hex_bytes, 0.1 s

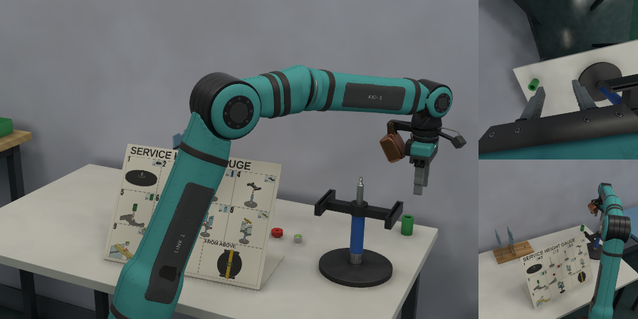R 455 652 1641, -1 100 0, -43 -1 -90, 53. Camera 840, 0 34 94, 100 0 0

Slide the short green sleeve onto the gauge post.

7A971E8A7800800800842
